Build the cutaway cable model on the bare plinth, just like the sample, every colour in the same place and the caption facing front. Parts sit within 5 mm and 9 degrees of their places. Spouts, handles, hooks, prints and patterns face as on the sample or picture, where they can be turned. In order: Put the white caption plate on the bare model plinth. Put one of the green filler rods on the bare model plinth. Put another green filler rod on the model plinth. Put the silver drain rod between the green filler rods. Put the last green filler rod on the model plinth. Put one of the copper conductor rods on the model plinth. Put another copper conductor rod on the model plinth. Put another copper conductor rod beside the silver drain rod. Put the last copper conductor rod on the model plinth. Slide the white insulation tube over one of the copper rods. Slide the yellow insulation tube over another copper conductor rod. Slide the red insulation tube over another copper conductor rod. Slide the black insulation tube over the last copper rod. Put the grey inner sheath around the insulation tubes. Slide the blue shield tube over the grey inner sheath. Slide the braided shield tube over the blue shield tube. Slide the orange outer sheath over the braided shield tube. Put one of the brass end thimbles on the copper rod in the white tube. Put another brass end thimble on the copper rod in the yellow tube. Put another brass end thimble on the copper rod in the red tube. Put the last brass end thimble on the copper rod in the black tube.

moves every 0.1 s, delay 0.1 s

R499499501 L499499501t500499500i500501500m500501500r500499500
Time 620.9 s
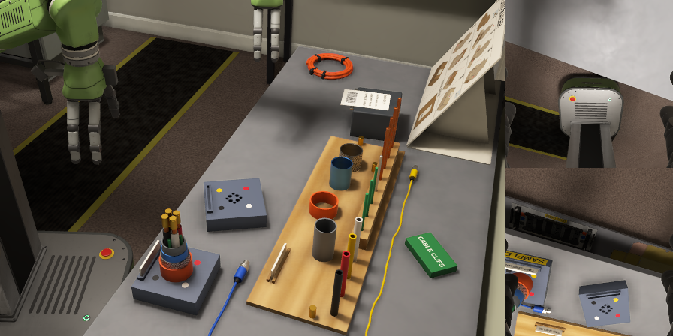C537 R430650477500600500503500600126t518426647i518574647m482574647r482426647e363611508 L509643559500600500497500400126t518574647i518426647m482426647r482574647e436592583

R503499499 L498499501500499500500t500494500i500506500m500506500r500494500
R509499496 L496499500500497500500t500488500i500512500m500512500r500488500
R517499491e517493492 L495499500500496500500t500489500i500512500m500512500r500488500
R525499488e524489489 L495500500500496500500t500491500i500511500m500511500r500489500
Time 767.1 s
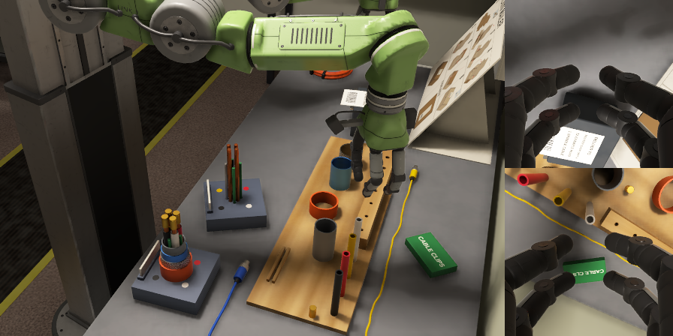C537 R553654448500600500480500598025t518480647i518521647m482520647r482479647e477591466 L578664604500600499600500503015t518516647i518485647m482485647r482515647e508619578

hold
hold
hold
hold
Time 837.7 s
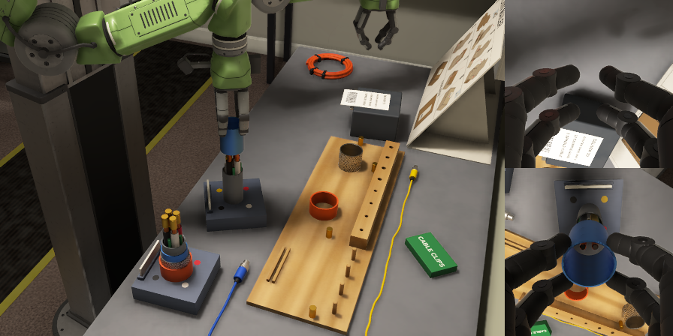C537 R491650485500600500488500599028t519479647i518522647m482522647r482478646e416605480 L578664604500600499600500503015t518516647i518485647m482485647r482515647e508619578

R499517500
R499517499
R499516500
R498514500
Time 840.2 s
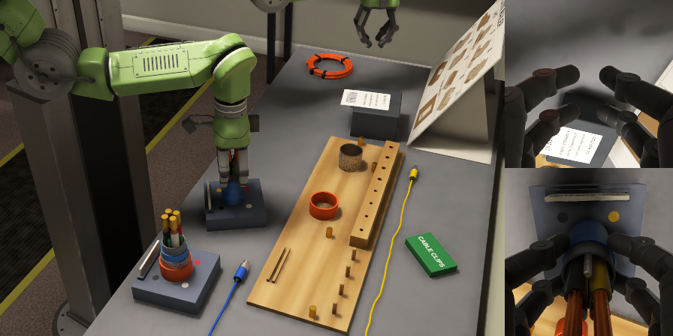C537 R491680485500600500488500599029t519478647i518523647m482522647r482478646e414616480 L578662604500600500600500503015t518516647i518485647m482485647r482515647e508619578

R499495499t499498500i500502500m500502500r500498500
R499490500t500497500i500503500m500503500r500497500 L498497500
R499483500t500492500i500508500m500508500r500492500
R499476500t500490500i500509500m500510500r500490500
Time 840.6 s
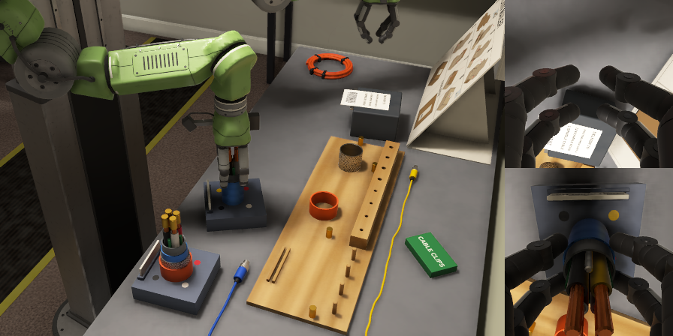C537 R491679485500600500488500599033t519476647i518525647m482524647r482476647e414616480 L578660604500600500600500503015t518516647i518485647m482485647r482515647e509618578

R498467500r500492500 L499499500
R499460500r500496500e504492500
R501460501e507490501
R504464503
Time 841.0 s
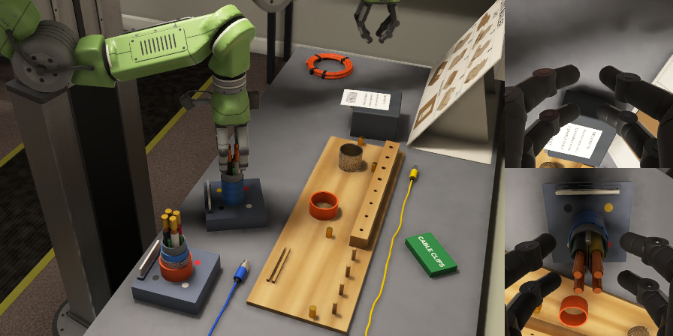C537 R491665485500600500488500599051t519466647i518533647m482534647r482466647e414612480 L578660604500600500600500503015t518516647i518485647m482485647r482515647e509618578

R511474509
R519483516
R527491523
R533497529
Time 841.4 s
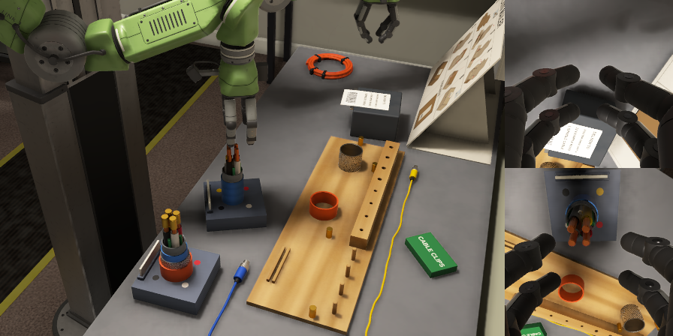C537 R496654489500600500488500599052t519466647i518534647m482534647r482466647e421608481 L578660604500600500600500503015t518516647i518485647m482485647r482515647e509618578

R537500531500499500500
R537500532
R534500529501499499500
R529500525
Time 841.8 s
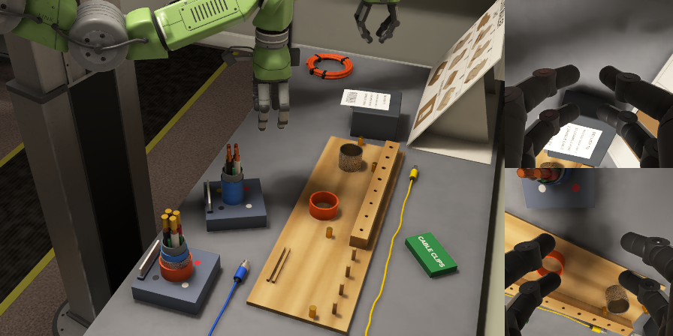C537 R511653501499600499487501599052t519466647i518534647m482534647r482466647e438605485 L578660604500600500600500503015t518516647i518485647m482485647r482515647e509618578

R522500520
R516500514
R509500509
R504499504
